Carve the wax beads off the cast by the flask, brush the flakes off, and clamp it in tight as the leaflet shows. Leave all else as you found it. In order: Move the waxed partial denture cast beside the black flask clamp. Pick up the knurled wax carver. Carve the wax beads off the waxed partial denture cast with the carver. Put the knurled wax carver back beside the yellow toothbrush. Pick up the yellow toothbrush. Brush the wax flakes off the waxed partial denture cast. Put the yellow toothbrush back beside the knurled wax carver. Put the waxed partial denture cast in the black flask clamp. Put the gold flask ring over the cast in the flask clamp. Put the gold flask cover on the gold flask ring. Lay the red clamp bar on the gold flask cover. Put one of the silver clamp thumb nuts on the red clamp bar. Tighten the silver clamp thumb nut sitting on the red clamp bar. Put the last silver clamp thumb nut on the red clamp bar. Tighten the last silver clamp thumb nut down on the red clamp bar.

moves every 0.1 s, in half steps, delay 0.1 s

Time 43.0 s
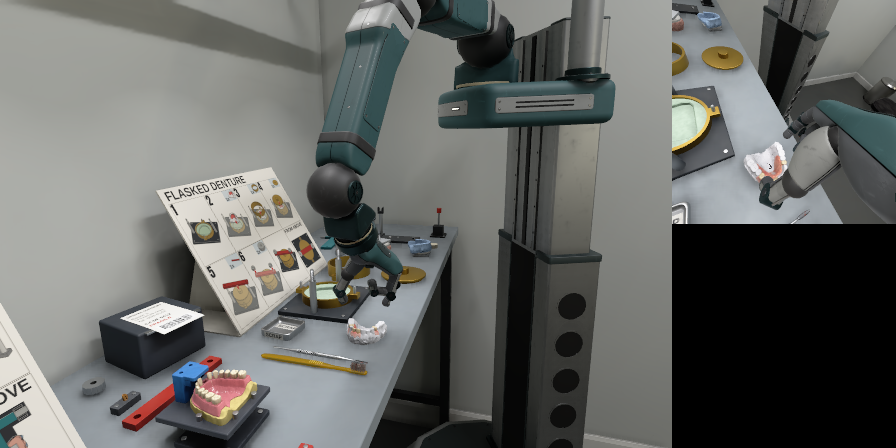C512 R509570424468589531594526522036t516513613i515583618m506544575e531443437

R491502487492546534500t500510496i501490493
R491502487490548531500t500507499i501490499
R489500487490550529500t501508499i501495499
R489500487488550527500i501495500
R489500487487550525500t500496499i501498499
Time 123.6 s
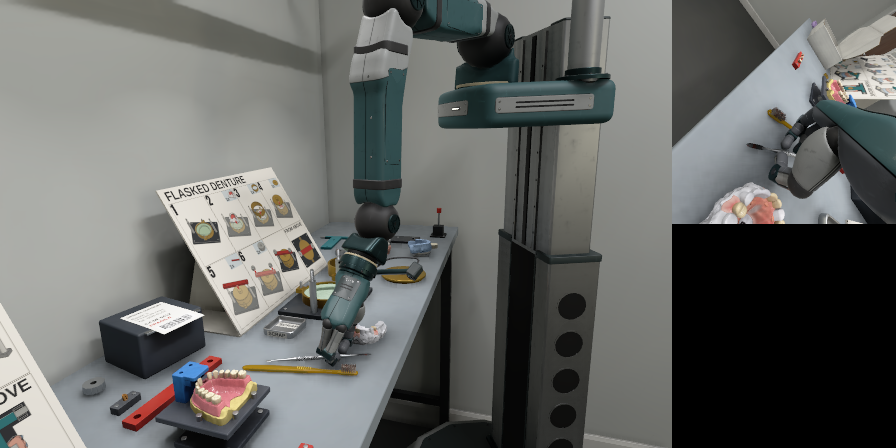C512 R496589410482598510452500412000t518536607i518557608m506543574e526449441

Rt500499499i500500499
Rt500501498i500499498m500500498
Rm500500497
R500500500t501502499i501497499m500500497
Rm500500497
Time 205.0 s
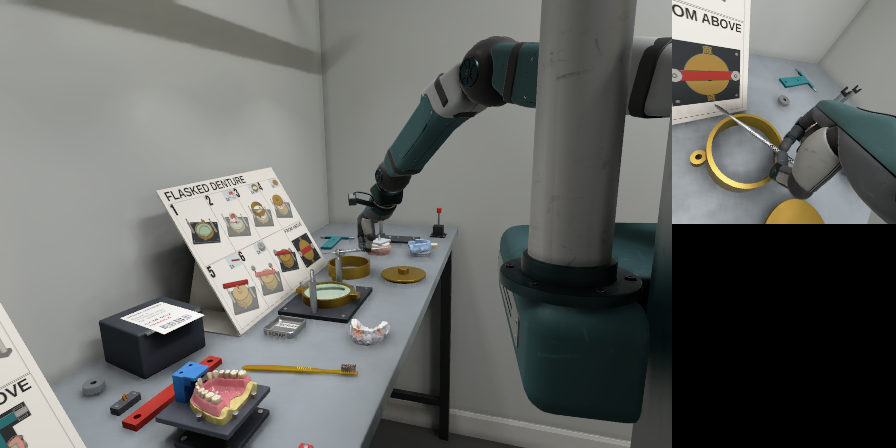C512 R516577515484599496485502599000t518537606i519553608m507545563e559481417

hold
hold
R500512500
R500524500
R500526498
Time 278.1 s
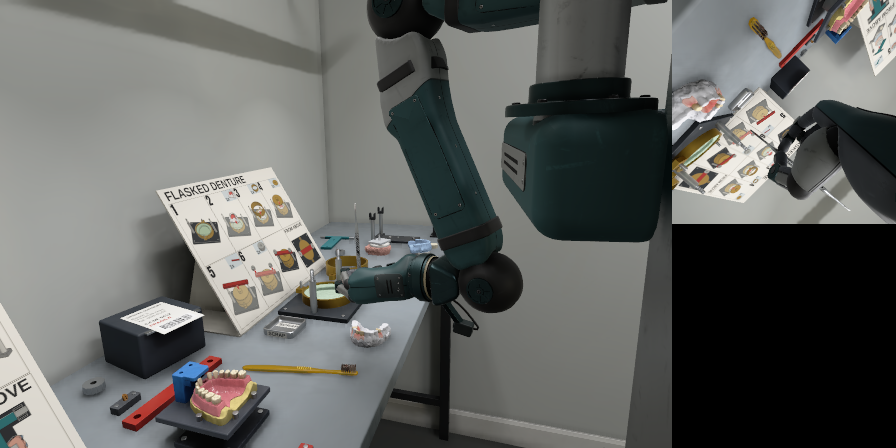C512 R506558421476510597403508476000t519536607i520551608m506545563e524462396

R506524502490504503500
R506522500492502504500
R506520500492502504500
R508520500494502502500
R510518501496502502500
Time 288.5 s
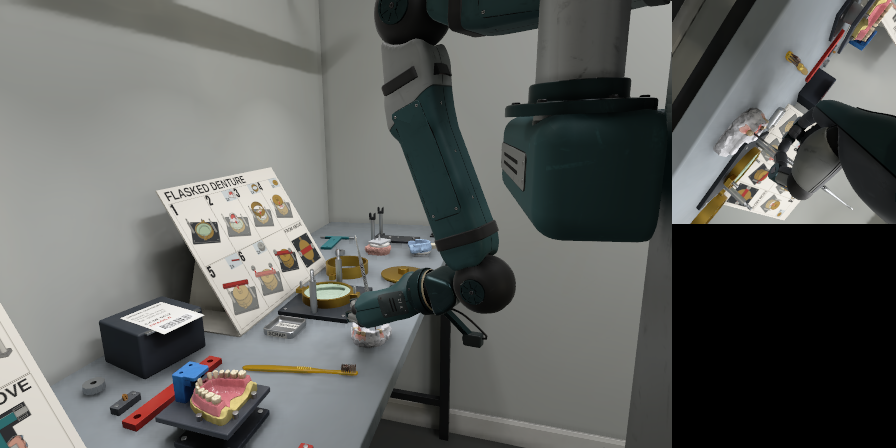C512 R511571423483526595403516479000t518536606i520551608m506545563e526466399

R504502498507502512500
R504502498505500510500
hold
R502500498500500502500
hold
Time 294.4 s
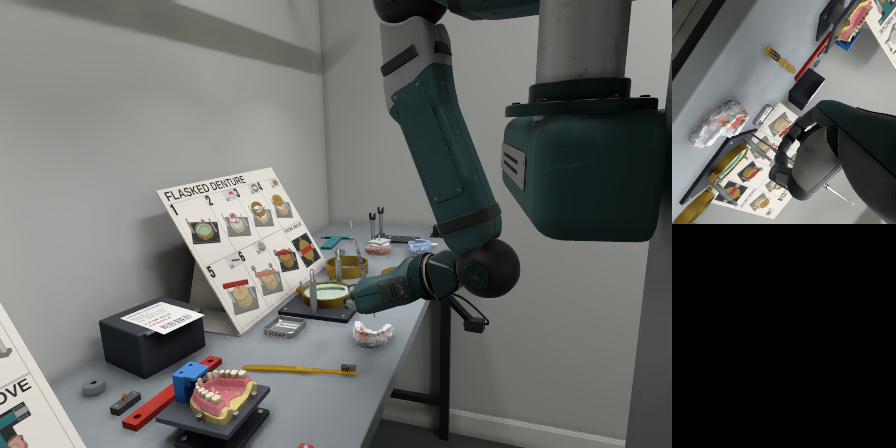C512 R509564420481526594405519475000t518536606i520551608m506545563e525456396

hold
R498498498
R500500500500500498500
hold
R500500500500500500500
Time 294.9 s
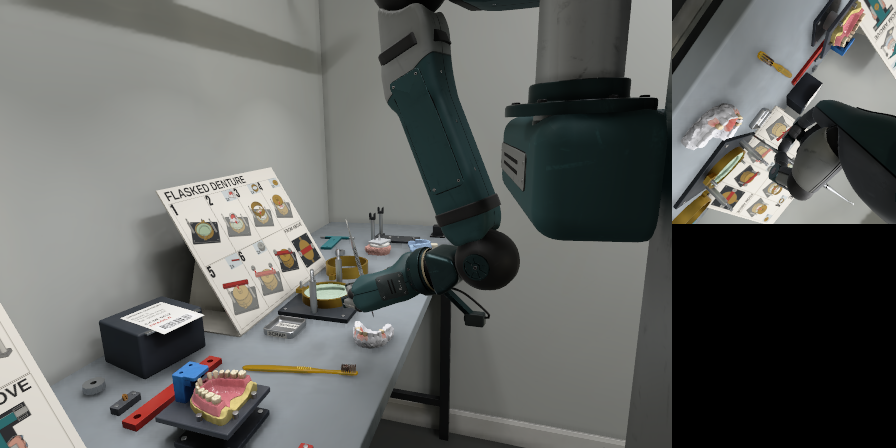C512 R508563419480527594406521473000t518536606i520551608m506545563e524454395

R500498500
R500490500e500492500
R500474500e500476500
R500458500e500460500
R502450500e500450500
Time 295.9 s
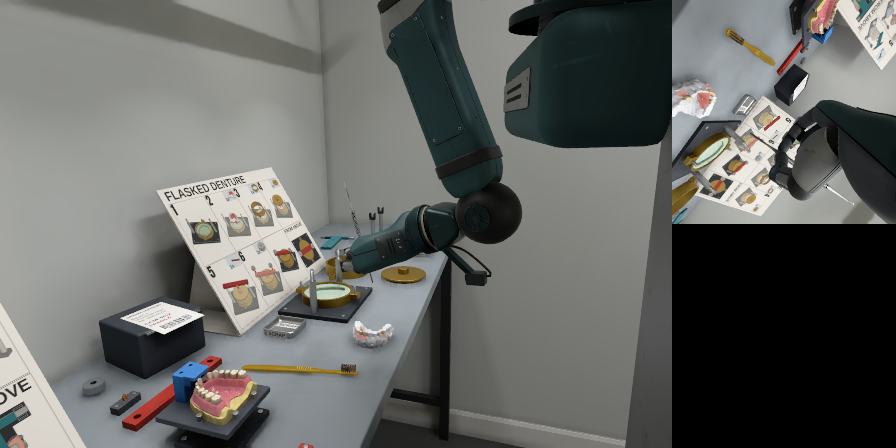C512 R508548419480527594406521474000t518536606i520551608m506545563e524439395

hold
hold
hold
hold
B504500501
Rt501509496i502489492 B510500502
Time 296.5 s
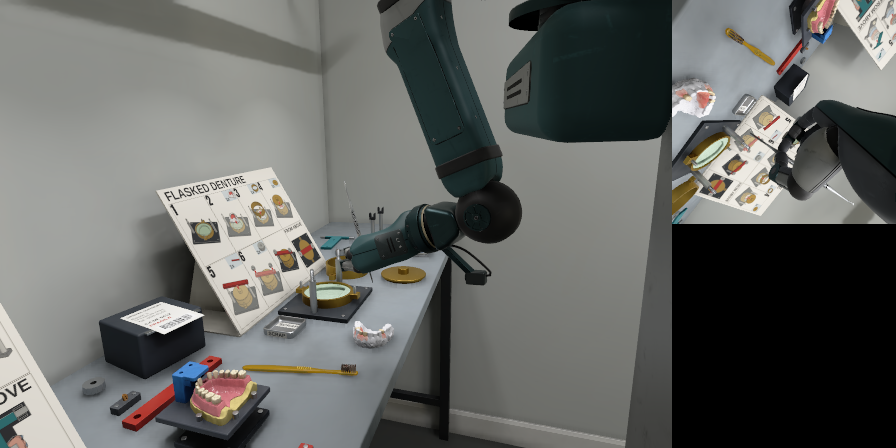C512 R508548419480527594406521473000t518536606i520551608m506545563e524439395

B518500504
B525500506
B532500508
B538500509
B544500510
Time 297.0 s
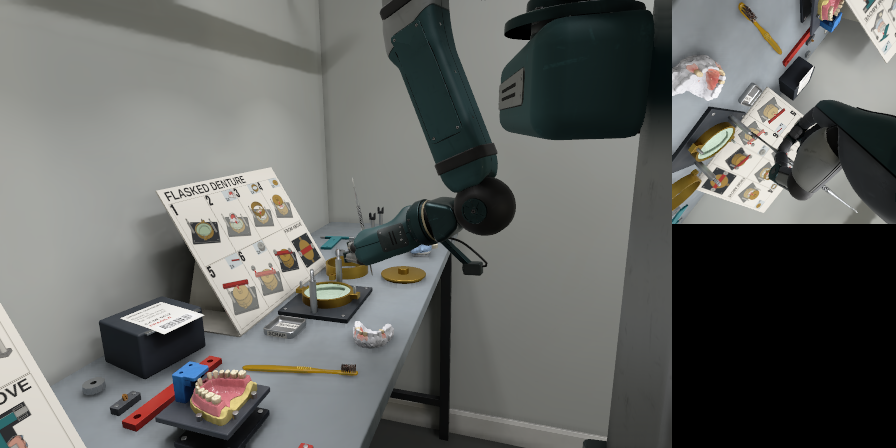C512 R510548431478527594406521472000t518536606i519551608m506545563e527439408

B550501511
B555501513
B560501513
B564501513
B567501514
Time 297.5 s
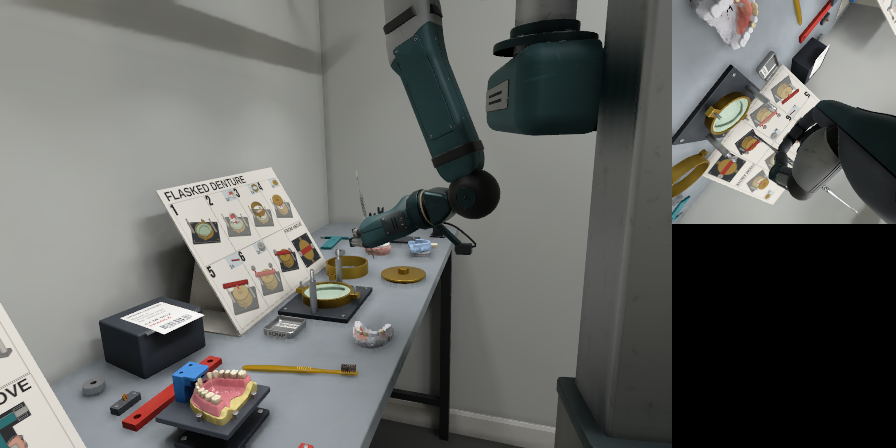C512 R513548456473527592408521467000t518536606i519551608m506545563e531439434

B570501514
B572501515
B573501516
B573501516
B573501516
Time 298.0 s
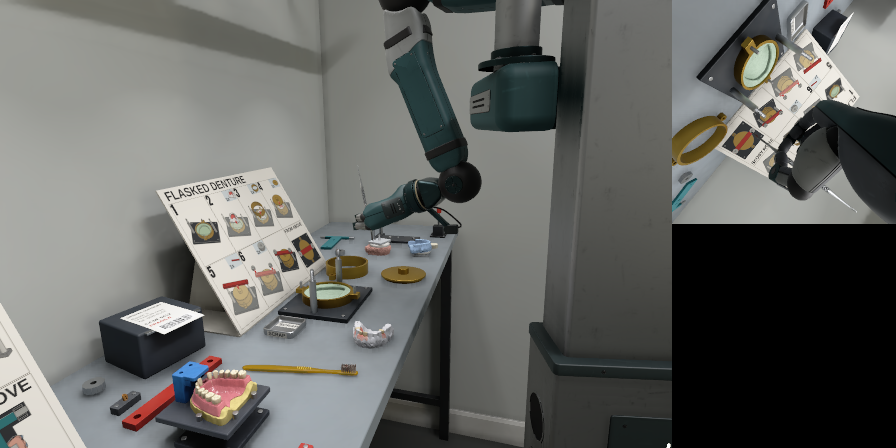C512 R515548489468527591410521462000t518536606i519551608m506545563e534439468

B572501516
B570501515
B568501514
B565501514
B561501513
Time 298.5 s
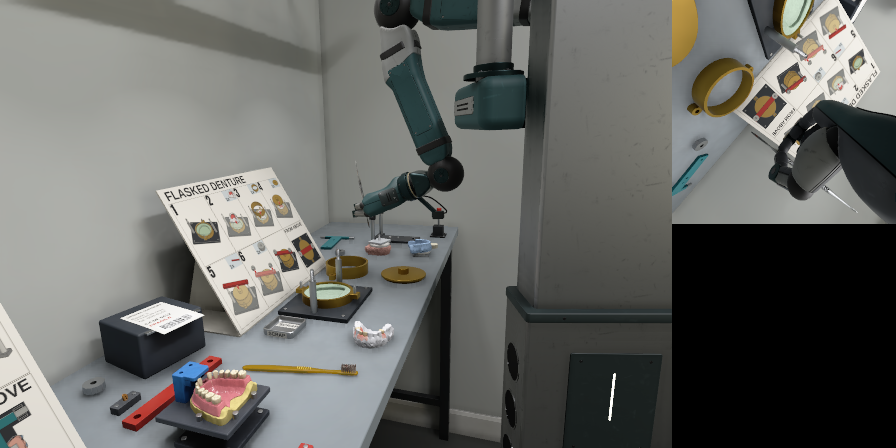C512 R516548521463527589412521457000t518536606i519551608m506545563e536439501

B556501512
B551501511
B545501509
B539500508
B533500506
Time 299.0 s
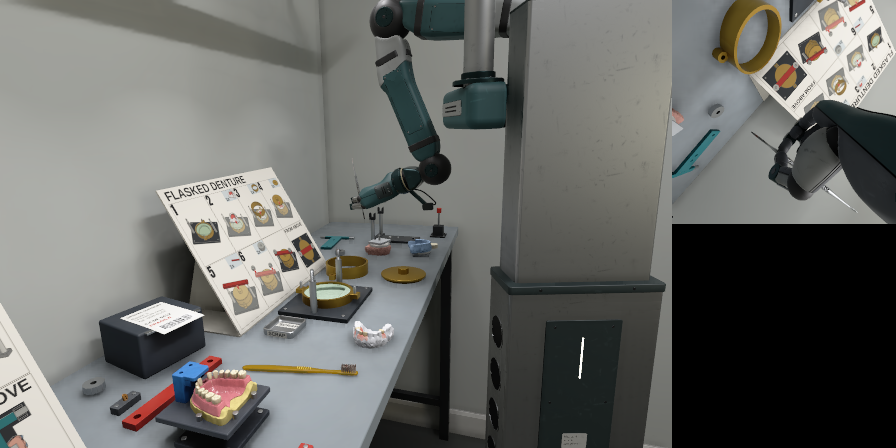C512 R515548544459527587414521453000t518536606i519551608m506545563e536439524

B527500506
B519500505
B512500503
hold
B501500505
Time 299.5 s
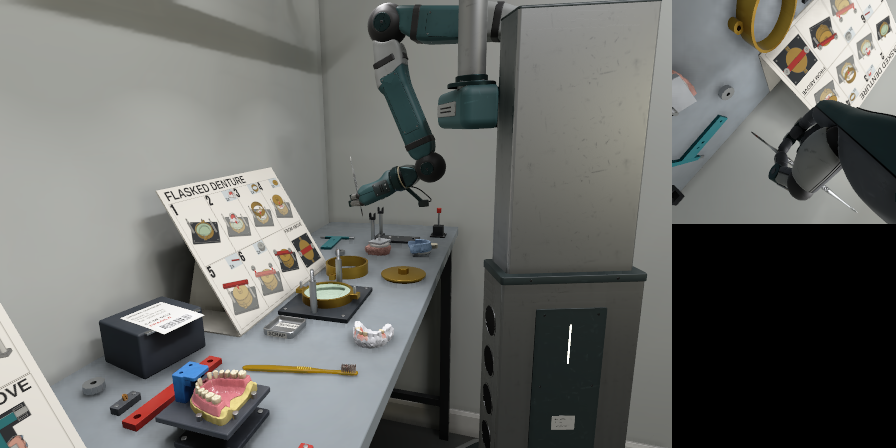C512 R514548552458527586415521452000t518536606i519551608m506545563e536439532

B500500511
B502500520
B503500527
R500500500 B503500535
B503500542
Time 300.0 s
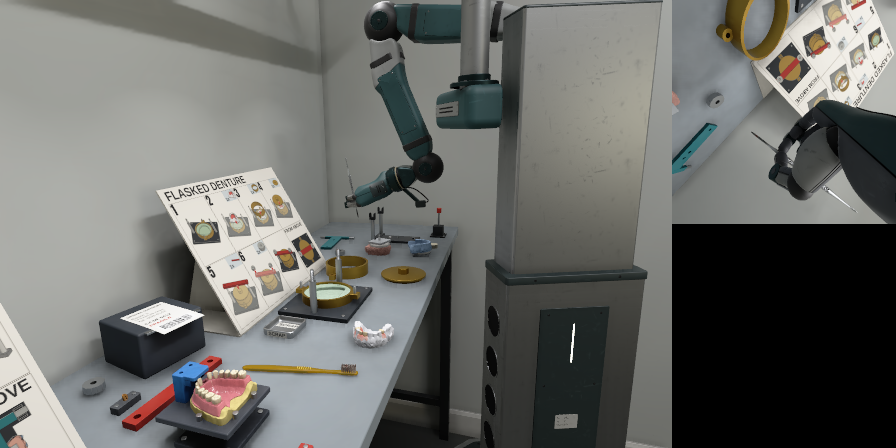C512 R509548545451527583419521445000t518536606i519551608m506545563e532439527

B504500549
R500498498 B505501555
B506501560
B507501566
B507501570
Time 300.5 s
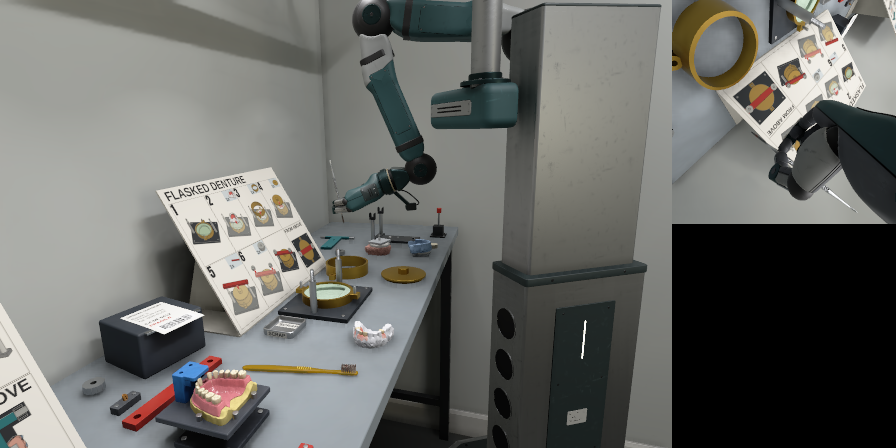C512 R498548525435527571432521429000t518536606i519551608m506545563e524439512

B507501575
R500500498 B507501578
B507501581
R500500500500500500500 B507501582
R500500500 B507501584
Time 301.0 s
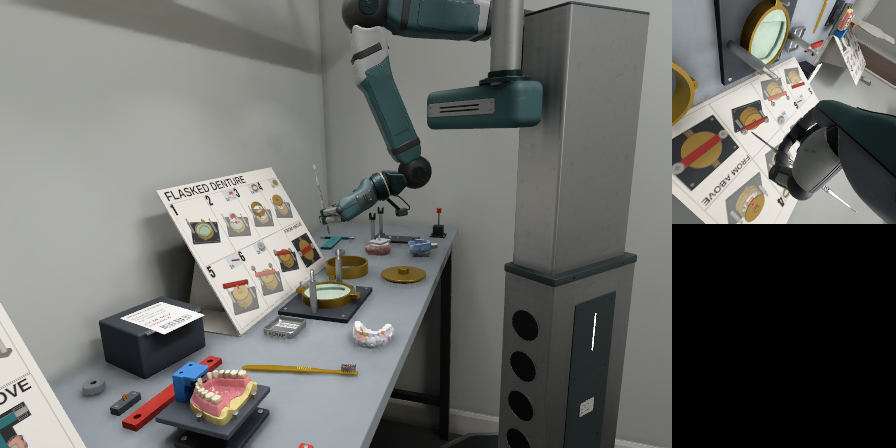C512 R490548494417527549456521413000t518536606i519551608m506545563e518439489

B508501584
B508501584
B508501583
B507501582
B507501579
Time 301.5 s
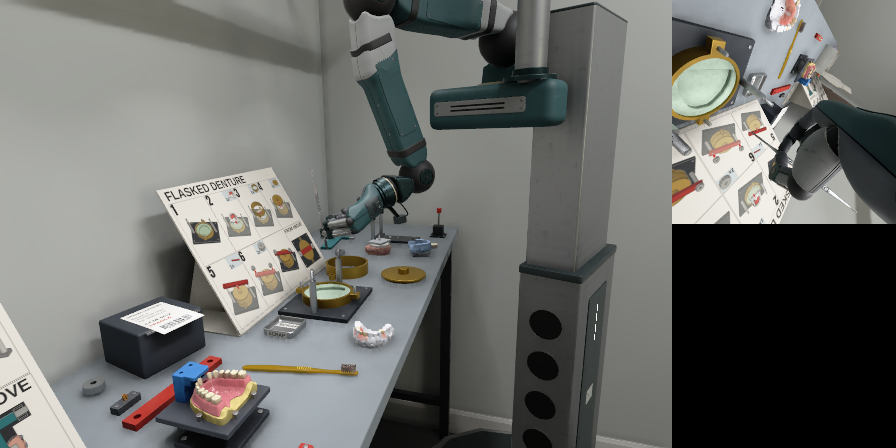C512 R491548460406528521485521403000t518536606i519551608m506545563e520439465

B506501575
B506501572
B506501568
B506501562
B505501556
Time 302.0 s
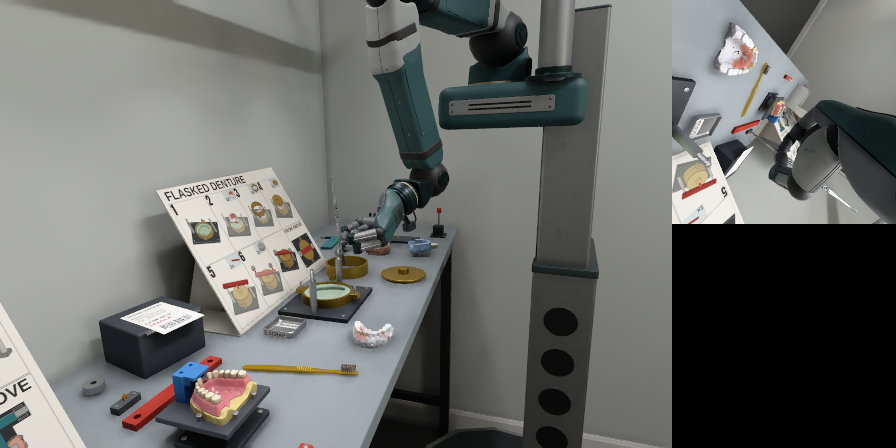C512 R501548433404527495511521403000t518536606i519551608m506545563e527439445

B504501550
B504501544
R500500502 B503501537
B502501529
B501501522
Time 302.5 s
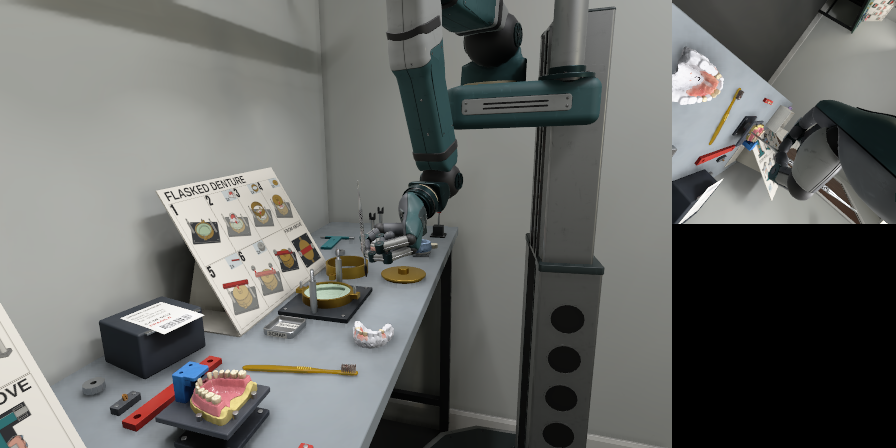C512 R509548419406527481525521405000t518536606i519551608m506545563e533439435

B501501514
B501501507
hold
hold
R500498502
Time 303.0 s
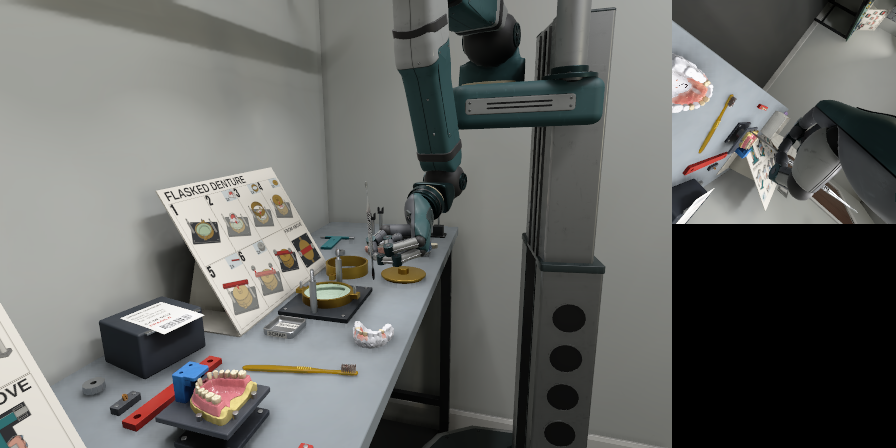C512 R511548417406527478528521406000t518536606i519551608m506545563e535439433

hold
hold
hold
B503500502
B515500509
B531500518
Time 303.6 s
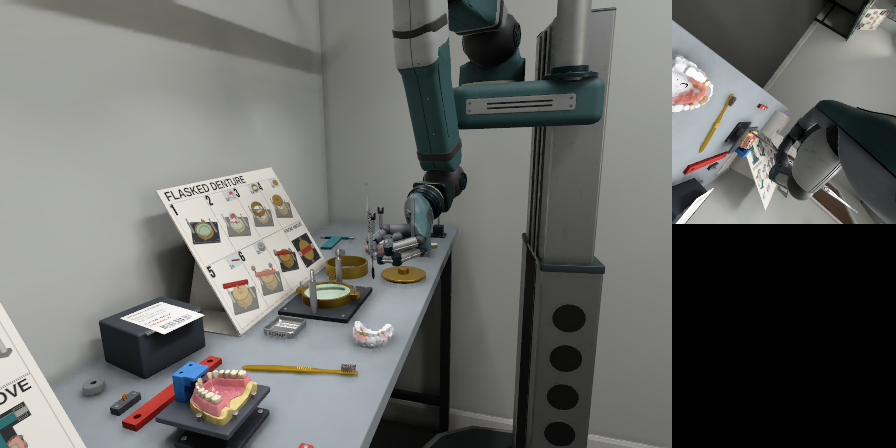C512 R511548416406527478528521406000t518536606i519551608m506545563e534439432

B545501521
B551500522
B549500522
B539500520
B524499513
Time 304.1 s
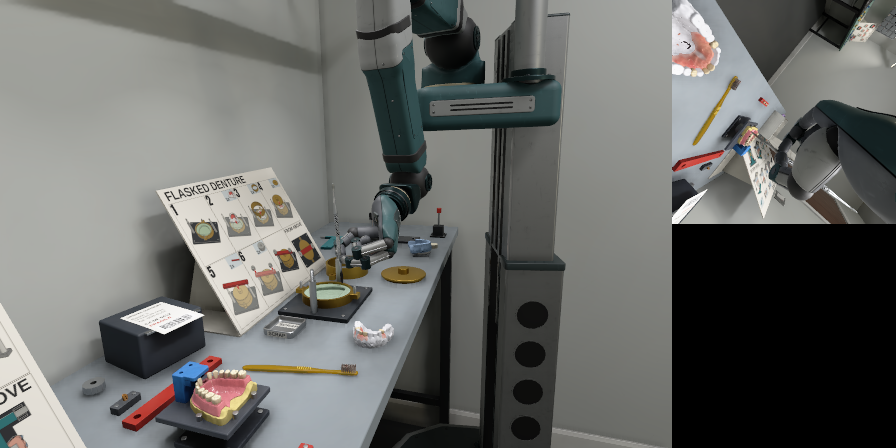C512 R495548413409528469537520410000t518536606i519551608m506545563e516439431

hold
hold
hold
hold
hold
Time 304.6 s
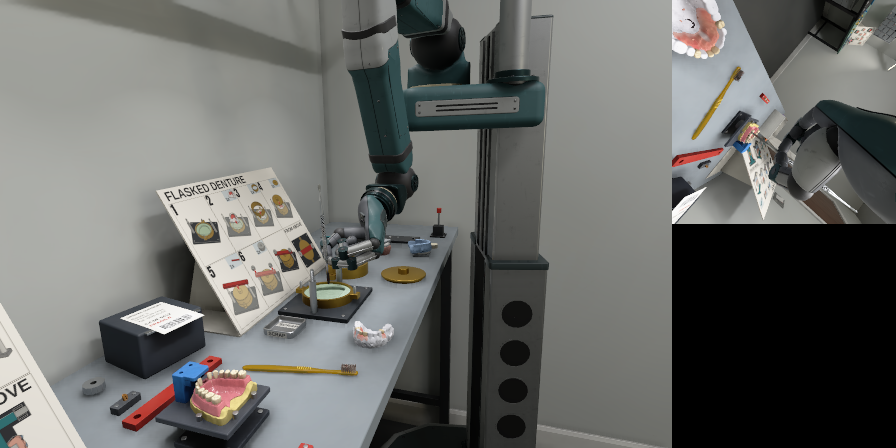C512 R493548413409527468538521410000t518536606i519551608m506545563e514439432

hold
hold
hold
hold
R500508498497506486500 B500500500
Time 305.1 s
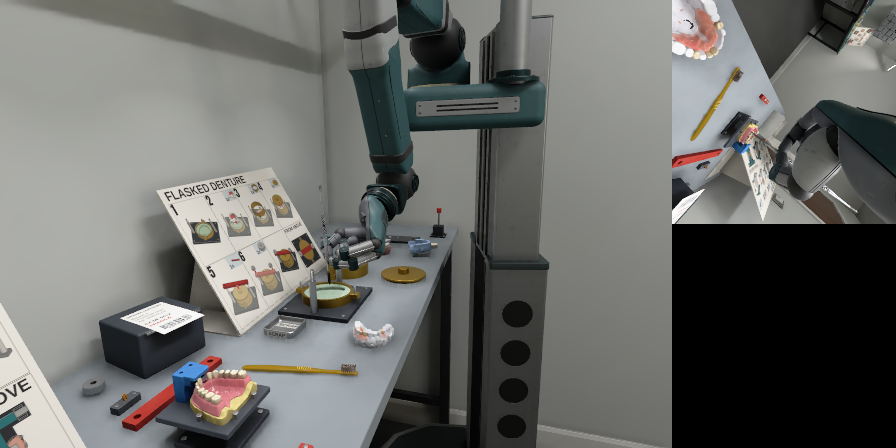C512 R493548412410527467539521410000t518536606i519551608m506545563e515439431

R500518496494512472500
R498528496490518459500
R498532494487524451500
R498534492487526447500
R498534492487528447500
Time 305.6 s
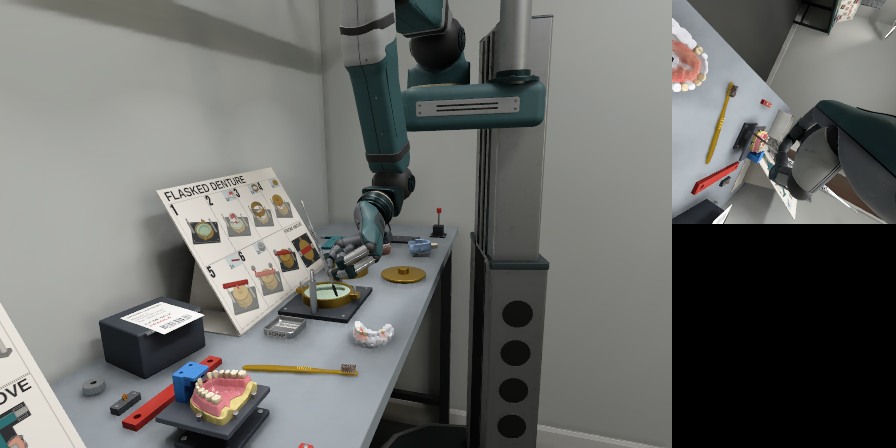C512 R493555411419553477528501404000t518536606i519551608m506545563e514437432

R498534494489530449500
R498534494489532451500
R498536494489532451500
R496536494489534453500
R496536494489536453500
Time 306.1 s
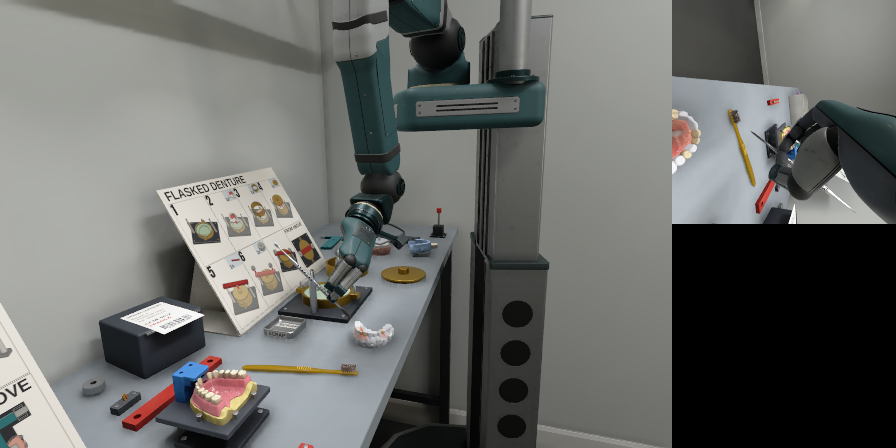C512 R493566410446583489496485401000t518536606i519551608m506545563e512437434

R496536494489538453500
R496538496489538455500
R496544496490538459500
R498550498494526474500
R498550498497512488500
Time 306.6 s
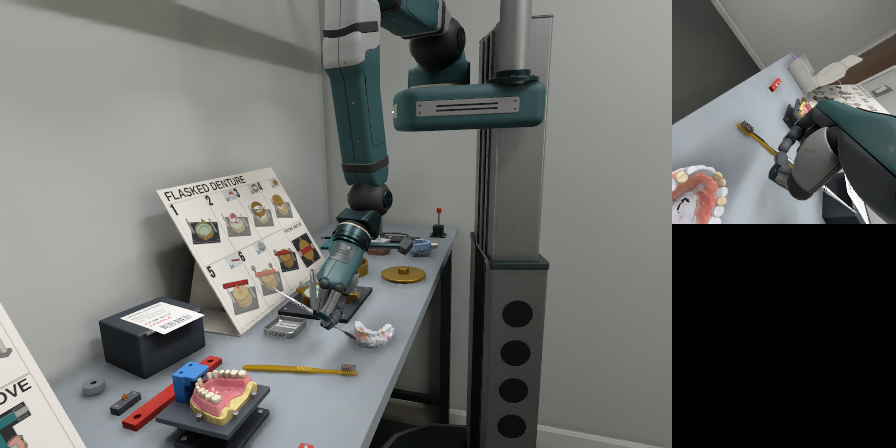C512 R493578409480598493457485411000t518536606i519551608m506545563e509443434

R500540500
R500528500
R500522502
R500520502
R500512500
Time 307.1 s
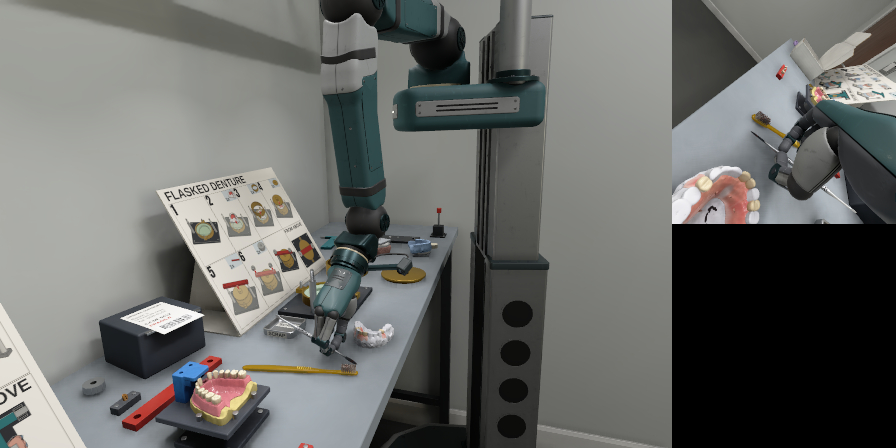C512 R494587409482598493454485412000t518536606i519551608m506545563e509452434

R500504500
hold
hold
Rt499507497i502490492
Rt499505498i502492494
